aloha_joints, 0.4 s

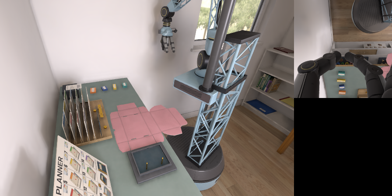R joints 41 -3 40 128 3 54 -157, 481 4 325, 0 0 -100, -91 42 0, 7, tips 0 -16 176, 30 123 159, 0 14 178, -30 123 159. Torso joints 498. Base. Camera -433 1064 717, 60 -58 -55, -68 -74 3
[0.716, -0.052, 0.702, 2.239, 0.045, 0.944, -2.749, 0.04, 0.000, -0.016, 0.176, 0.030, 0.123, 0.159, 0.000, 0.014, 0.178, -0.030, 0.123, 0.159, 0.498, 0.000, 0.000, 0.000]

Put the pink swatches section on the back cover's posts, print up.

[0.716, -0.052, 0.702, 2.239, 0.046, 0.944, -2.749, 0.05, 0.000, -0.016, 0.176, 0.030, 0.126, 0.156, 0.000, 0.014, 0.178, -0.030, 0.126, 0.156, 0.498, 0.025, 0.003, 0.235]
